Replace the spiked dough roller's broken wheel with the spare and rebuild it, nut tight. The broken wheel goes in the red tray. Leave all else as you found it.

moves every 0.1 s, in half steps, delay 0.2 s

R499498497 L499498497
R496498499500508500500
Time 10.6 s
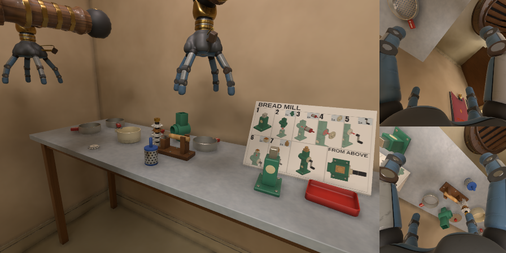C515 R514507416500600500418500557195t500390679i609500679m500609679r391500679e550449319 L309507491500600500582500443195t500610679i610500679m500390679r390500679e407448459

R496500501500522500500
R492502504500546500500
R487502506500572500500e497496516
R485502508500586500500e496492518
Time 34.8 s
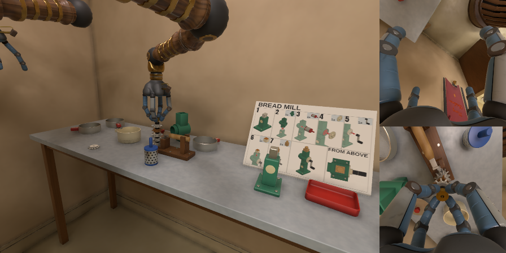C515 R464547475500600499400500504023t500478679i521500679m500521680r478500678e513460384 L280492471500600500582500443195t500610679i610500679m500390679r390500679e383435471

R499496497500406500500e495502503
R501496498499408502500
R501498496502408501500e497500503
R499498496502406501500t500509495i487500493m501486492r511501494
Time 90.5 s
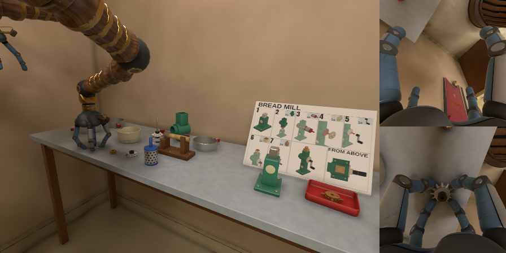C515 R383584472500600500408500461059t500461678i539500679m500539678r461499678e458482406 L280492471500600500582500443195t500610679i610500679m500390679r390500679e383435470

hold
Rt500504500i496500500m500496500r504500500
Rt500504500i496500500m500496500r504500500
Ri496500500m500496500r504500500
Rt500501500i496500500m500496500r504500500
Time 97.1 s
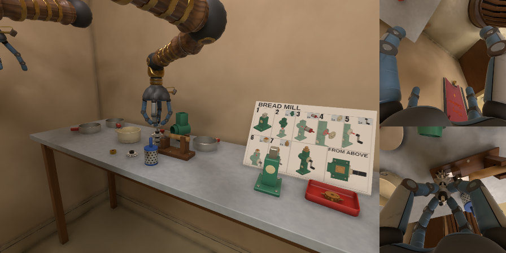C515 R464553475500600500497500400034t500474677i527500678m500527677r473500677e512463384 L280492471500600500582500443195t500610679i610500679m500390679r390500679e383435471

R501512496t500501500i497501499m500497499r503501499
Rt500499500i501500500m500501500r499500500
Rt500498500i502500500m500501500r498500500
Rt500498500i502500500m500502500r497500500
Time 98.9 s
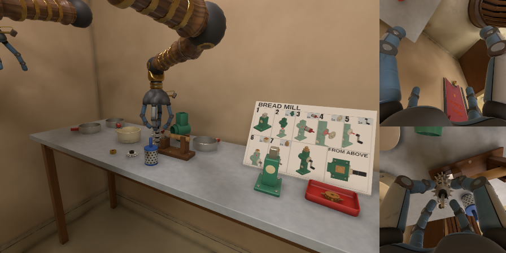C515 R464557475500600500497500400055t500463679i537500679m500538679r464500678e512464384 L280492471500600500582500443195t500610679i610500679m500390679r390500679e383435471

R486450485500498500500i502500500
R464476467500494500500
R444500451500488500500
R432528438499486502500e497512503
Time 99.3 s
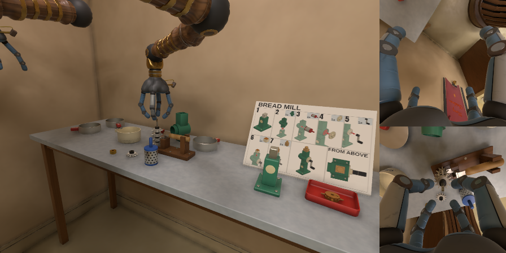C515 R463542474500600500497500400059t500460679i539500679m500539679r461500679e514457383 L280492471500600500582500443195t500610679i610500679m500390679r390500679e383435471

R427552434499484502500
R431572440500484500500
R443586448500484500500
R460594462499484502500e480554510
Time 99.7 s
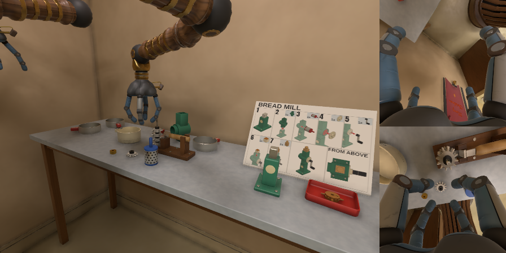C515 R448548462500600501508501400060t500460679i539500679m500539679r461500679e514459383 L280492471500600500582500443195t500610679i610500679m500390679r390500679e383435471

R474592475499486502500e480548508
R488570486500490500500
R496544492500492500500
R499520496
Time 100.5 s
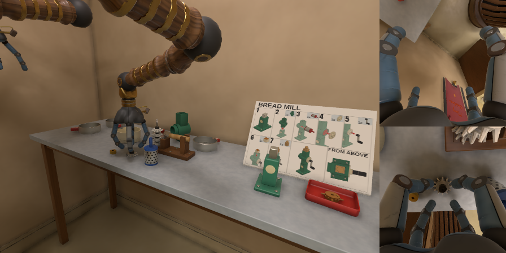C515 R438575453500600500523500403060t500460679i539500679m500539679r461500679e510473384 L280492471500600500582500443195t500610679i610500679m500390679r390500679e383435471

R501530498
R499536497
R499532497
R501522496
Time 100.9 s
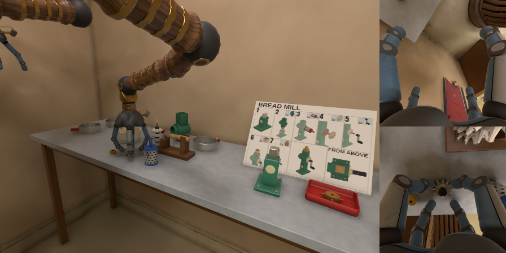C515 R438580453500600500523500403060t500460679i539500679m500539679r461500679e509476384 L280492471500600500582500443195t500610679i610500679m500390679r390500679e383435471

R501512496
hold
Rt500502500i497500500m500497500r503499500
Rt500504500i495500500m500495500r505499500
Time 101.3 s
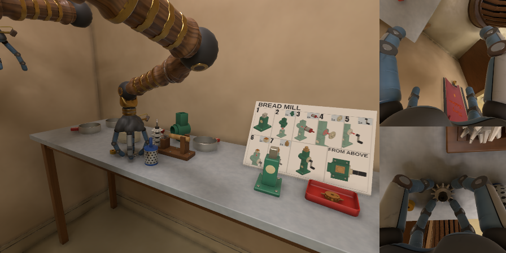C515 R438584453500600500523500403060t500460679i539500679m500539679r461501679e508479384 L280492471500600500582500443195t500610679i610500679m500390679r390500679e383435471

Rt500504500i495500500m500495500
Rt500504500i495500500m500495500r505500500
Rt500504500i495500500m500495500r505500500
Rt500504500i495500500m500495500r505500500
Rt500504501i500500499m500499500r500500499
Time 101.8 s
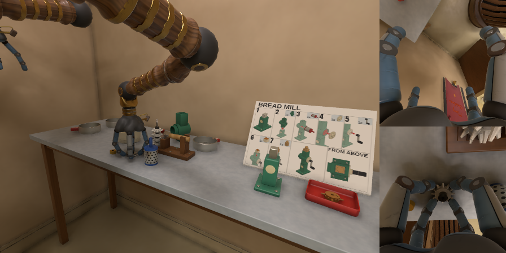C515 R438584453500600500523500403050t500465679i534500679m500534679r466500679e508479384 L280492471500600500582500443195t500610679i610500679m500390679r390500679e383435471

Rt500501499i496500498m500496498r504500498
Rt500504498i491500496m500491496r509500496
Rt500504497
hold
Rt500504498i492500497m500492497r508500497
Rt500504498i491500496m500491496r509500496
Rt500505498i490500496m500490496r510500496
Rt500506498i489500496m500489496r511500496
R501498498i489500495m500489495r512500495
R501488498t500506498i489500495m500488495e499490504
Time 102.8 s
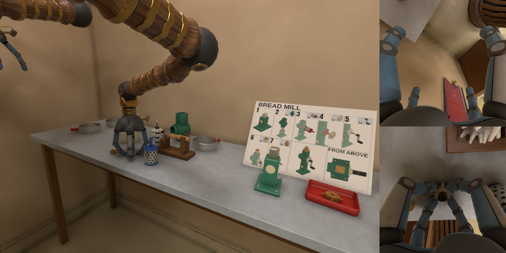C515 R438584453500600500523500403042t500469677i530500678m500530678r470500678e508479384 L280492471500600500582500443195t500610679i610500679m500390679r390500679e383435471

R501476498t500505498i489501496r511501496
R501458498502502501500r510501496
R504440499500504500500
R511420504500506500500t500505498m500490496e510460501
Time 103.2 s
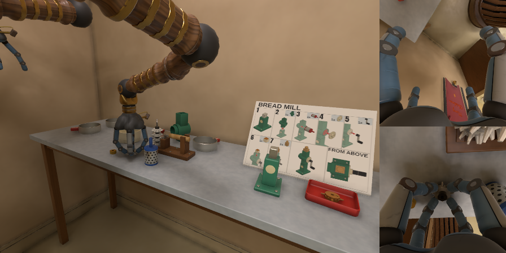C515 R438581453500600500523500403035t500472677i528499677m500527677r473499677e509477385 L280492471500600500582500443195t500610679i610500679m500390679r390500679e383435471

R517406512500508500500i489501495r511501495e513448500
R529398522500510500500e513446498
R540398532499510502500e511448497
R554406542497512501500e507456498
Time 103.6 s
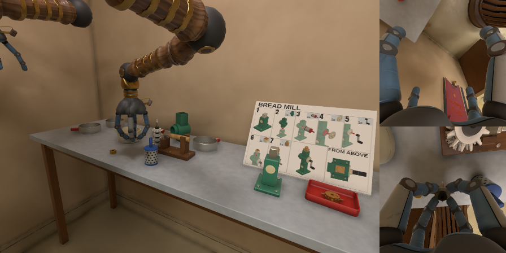C515 R441562456500600501517501402034t500473677i527499677m500526677r473499677e512468384 L280492471500600500582500443195t500610679i610500679m500390679r390500679e383435471

R562418549498512499500e502462501
R564438550500510500500e499472502
R562456547500510500500e494484506
R554478542501510498500e488494511
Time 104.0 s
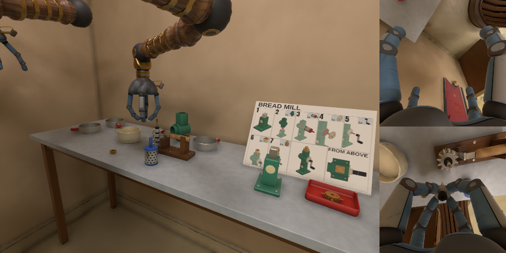C515 R451545465500600500510500400034t500473677i527499677m500526677r473499677e515457383 L280492471500600500582500443195t500610679i610500679m500390679r390500679e383435471

R541498530501508498500e489502509
R524510516e491512508
R509514505
R501512498
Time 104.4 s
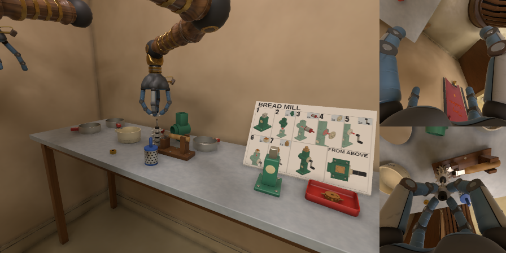C515 R464539475500600500502500400034t500473677i527499677m500526677r473499677e514455383 L280492471500600500582500443195t500610679i610500679m500390679r390500679e383435471

hold
hold
hold
R501500496
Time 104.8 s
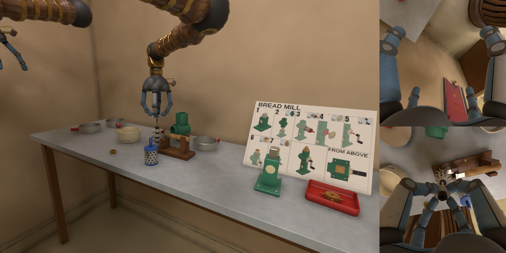C515 R464542475500600500502500400034t500473677i527499677m500526677r473499677e513456384 L280492471500600500582500443195t500610679i610500679m500390679r390500679e383435471

R500502494
R500502494r511502495
R500504494
R499508496
R499508497m500489495
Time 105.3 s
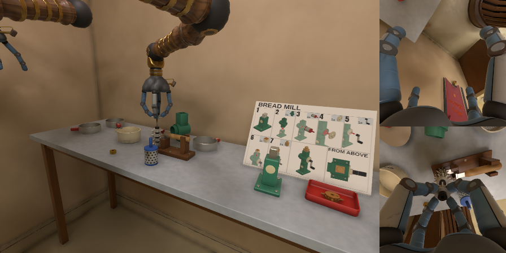C515 R464542475500600500502500400034t500473677i527499677m500526677r473499677e514457384 L280492471500600500582500443195t500610679i610500679m500390679r390500679e383435471

R501508498i488502495
R501508496
R499508496
R499506496
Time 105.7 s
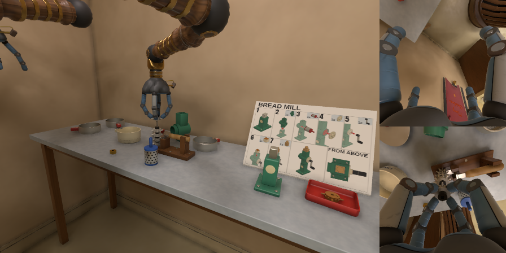C515 R464544475500600500502500400034t500473677i527499677m500526677r473499677e514458384 L280492471500600500582500443195t500610679i610500679m500390679r390500679e383435471

R501506498
R501508498
R499510496t500504499
R501508496
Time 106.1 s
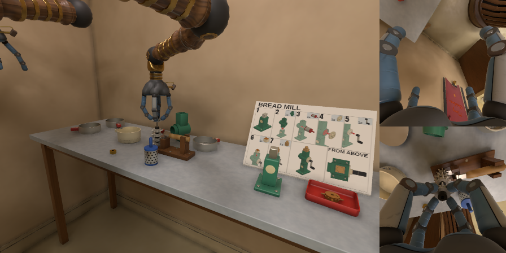C515 R464546475500600500502500400034t500473677i527499678m500527678r473499677e513459384 L280492471500600500582500443195t500610679i610500679m500390679r390500679e383435471

R501508496
R501510496i488502494
R501498498
hold
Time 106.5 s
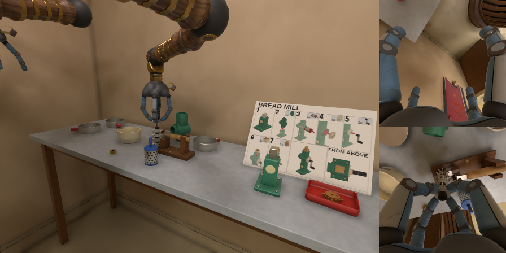C515 R464547475500600500502500400034t500473677i527499678m500527678r473499677e513460384 L280492471500600500582500443195t500610679i610500679m500390679r390500679e383435471

hold
hold
hold
hold
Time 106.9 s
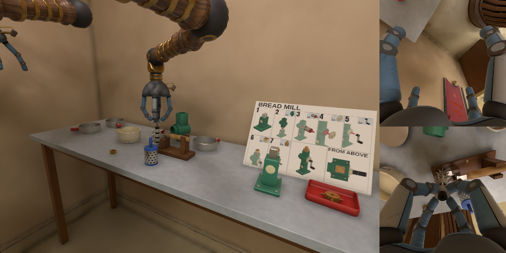C515 R464547475500600500502500400034t500473677i527499677m500527678r473499677e513460384 L280492471500600500582500443195t500610679i610500679m500390679r390500679e383435471

R501500496
hold
R503500499
R500500500
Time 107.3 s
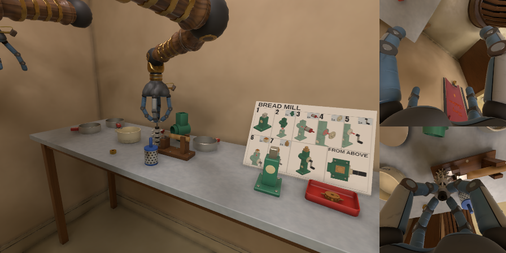C515 R464547475500600500502500400034t500473677i527499677m500526678r473499677e513460384 L280492471500600500582500443195t500610679i610500679m500390679r390500679e383435471

R497498497
R496498492
R499498491
R502500494
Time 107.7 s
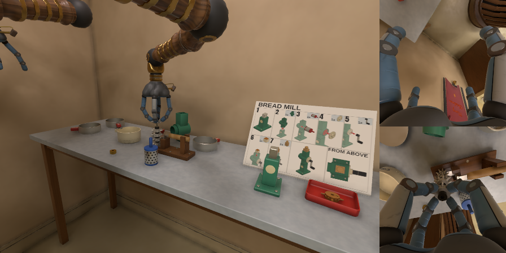C515 R464548475500600500502500400034t500473677i527499677m500527678r473499677e513461384 L280492471500600500582500443195t500610679i610500679m500390679r390500679e383435471

R505500497
R503502497
R501504498
hold
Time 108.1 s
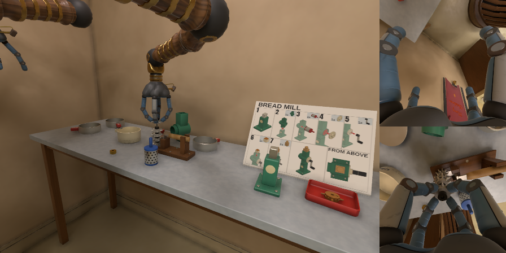C515 R464548475500600500502500400034t500473677i527499677m500526678r473499677e514461383 L280492471500600500582500443195t500610679i610500679m500390679r390500679e383435471

R499500497
hold
hold
hold
R501506496
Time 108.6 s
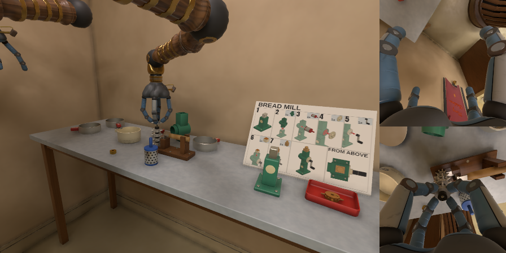C515 R464549475500600500502500400034t500473677i527499677m500527678r473499677e513461384 L280492471500600500582500443195t500610679i610500679m500390679r390500679e383435471

R501514496
R501518498
R501518498i491501496m501491497r509502497
Rt500501500i497500499m500497499r503501499
Rt500499500i501500500m500501500r499500500
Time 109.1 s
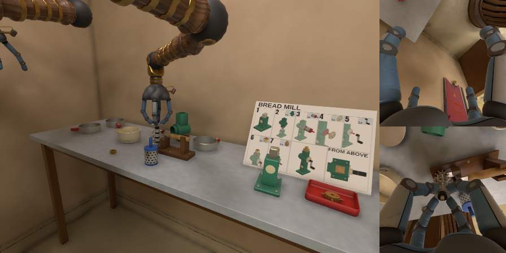C515 R464552475500600500502500400034t500473677i527499677m500527678r473499677e513463384 L280492471500600500582500443195t500610679i610500679m500390679r390500679e383435471

Rt500498500i501500500r498500500
R501502496t500498500i502500500m500502500r497500500
Rt500497500i503500500m500503500r497500500
Rt500494500i508500500m500508500r493500500
Rt500492501i510500501m500510501r491500501
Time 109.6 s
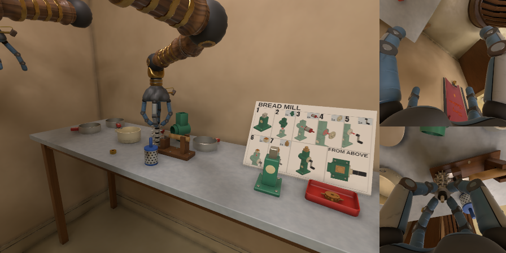C515 R464553475500600500502500400037t500471677i528499677m500528677r471499677e513464384 L280492471500600500582500443195t500610679i610500679m500390679r390500679e383435471

Rt500492501i510501501m500510501r491501501
Rt500497501i504501501m500505501r496501501
Rm500501501
hold
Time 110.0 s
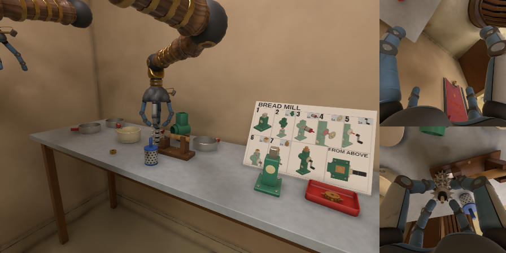C515 R464554475500600500502500400055t500462678i538500678m500537678r462500678e513464384 L280492471500600500582500443195t500610679i610500679m500390679r390500679e383435471

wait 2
R499480496
R499458496e499480502
R497442497500502500500e499468502
R489440494t500502500i498500500m500497499r502500500e496468505
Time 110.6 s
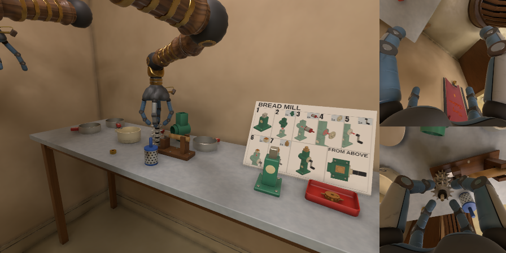C515 R464552475500600500502500400055t500463678i538500678m500537679r462500679e513464384 L280492471500600500582500443195t500610679i610500679m500390679r390500679e383435471

R461456483500504500500t500504500i496500500m500494499r504500500e491480508
R433478472500510500500m500495499e482492515
R406506466500514500500t500504500i496500500m500496500r504500500e475508519
R393528461500516500500t500501500m500499500e467520525
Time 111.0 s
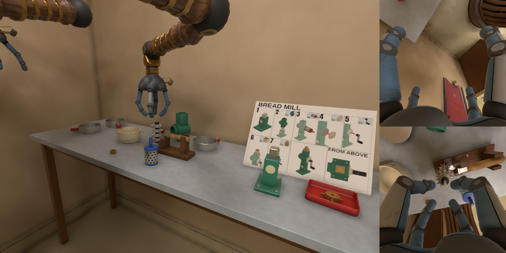C515 R458540473500600500499500400049t500465678i536500679m500534678r464500679e513457384 L280491471500600500582500443195t500610679i610500679m500390679r390500679e382435471

R391542459500518500500t500504499i494500498m500494498r507500498e459526531
R395554460499518502500t500499500i500499500m501500500r500499500e454536531
R402566464499518502500t500503499i496500498m500496498r504500498e453542529
R414576466499518502500t500499501i501500501m500502501r498500501e452548526
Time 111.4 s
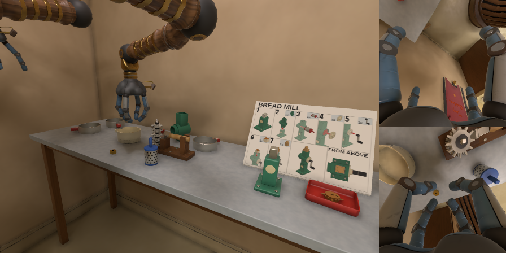C515 R435548465501600500486501401042t500469678i531500678m500530678r469500678e507459389 L280492471500600500582500443195t500610679i610500679m500390679r390500679e383435471

R429586471500518500500t500502499i497500499m500498499r503500499e453558521
R448586479500516500500t500505498i493500498m500494498r507500498e460556514
R471570486501512503500t500499500i501500501m500502501r499500501e475546507
R490548493501506503500
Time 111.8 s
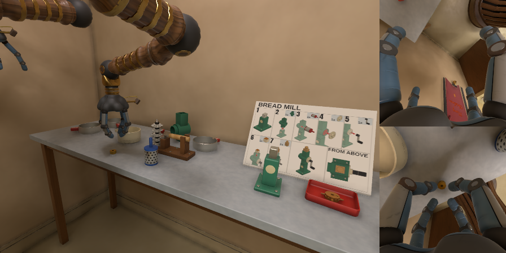C515 R417566459501600500472500404040t500470678i530500678m500529677r470500678e497469395 L280492471500600500582500443195t500610679i610500679m500390679r390500679e383435471

R499522496502502501500t500496502
hold
hold
hold
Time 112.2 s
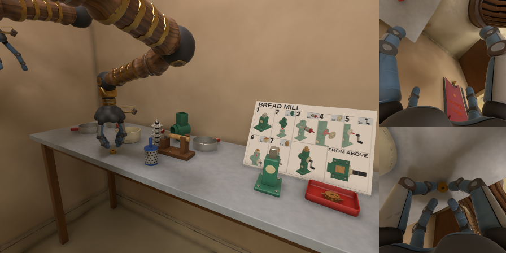C515 R414575458500600500468500405043t500468678i531500679m500531678r469500679e493476395 L280492471500600500582500443195t500610679i610500679m500390679r390500679e383435470

R501508498
R501518498
R499530496
R499534496
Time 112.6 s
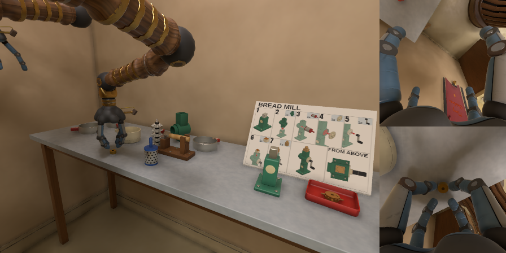C515 R414576458500600500468500405044t500468679i531500679m500531678r469500679e493477395 L280492471500600500582500443195t500610679i610500679m500390679r390500679e383435471

R501530496
R501522498
R499512497
hold
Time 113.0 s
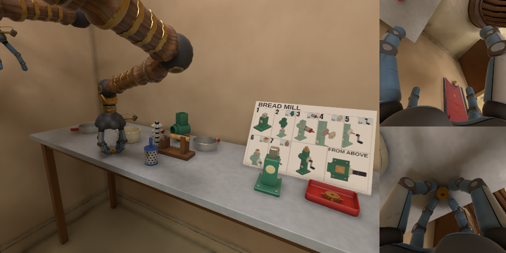C515 R414583458500600500468500405044t500468679i531500679m500531678r469500679e492481395 L280492471500600500582500443195t500610679i610500679m500390679r390500679e383435470

hold
Rt500503500i498500500m500498500r502500500
Rt500505500i496500500m500496500r505500500
hold
Rt500505500i495500500m500496500r505500500
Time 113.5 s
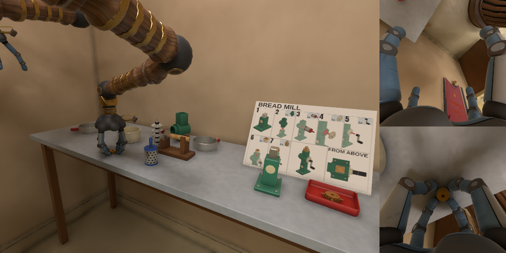C515 R414584458500600500468500405044t500468679i531500679m500531678r469500679e491482395 L280492471500600500582500443195t500610679i610500679m500390679r390500679e383435471

Rt500505500i495500500m500496500r505500500
Rt500505500i495500500m500496500r505500500
Rt500505500i495500500m500496500r505500500
Rt500505500i495500500m500496500r505500500
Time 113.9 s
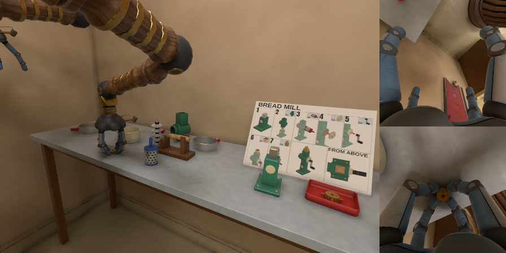C515 R414584458500600500468500405034t500474679i527500679m500527678r474500679e491482395 L280492471500600500582500443195t500610679i610500679m500390679r390500679e383435471

Rt500500499i500500499m500496500r501500500
Rt500503498i494500497m500495498r506500497
Rt500507496i489500494m500490495r511500494
Rt500511495i484500492m500486492r515500492
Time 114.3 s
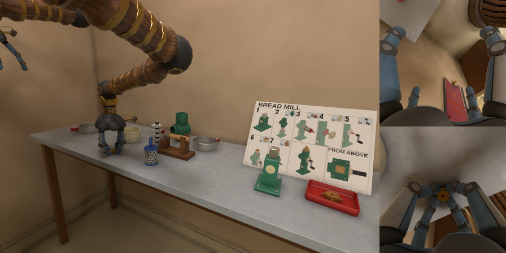C515 R414584458500600500468500405026t500478680i523500680m500524679r478500680e491482395 L280492471500600500582500443195t500610679i610500679m500390679r390500679e383435471

hold
hold
R501484496e499492502
R503468497e503480503
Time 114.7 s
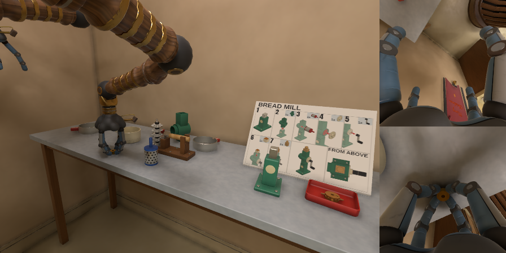C515 R414584458500600500468500405024t500479679i522500678m500522678r479500679e491482395 L280492471500600500582500443195t500610679i610500679m500390679r390500679e383435471

R508448501500498500500e507470504
R518430504500494500500e514462502
R538414512500486500500e530454493
R560408517500482500500e538450487
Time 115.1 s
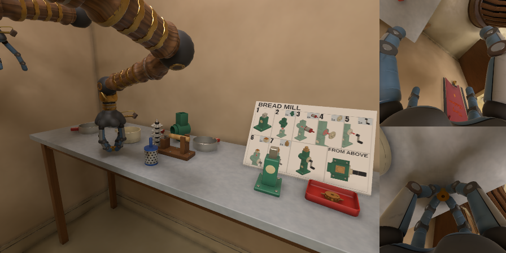C515 R414580458500600500468500405024t500479679i522500678m500522678r479500679e493478395 L280492471500600500582500443195t500610679i610500679m500390679r390500679e383435471

R576412524499480502500e538450485
R586420528498478499500
R593428530498478499500
R597436531500478500500
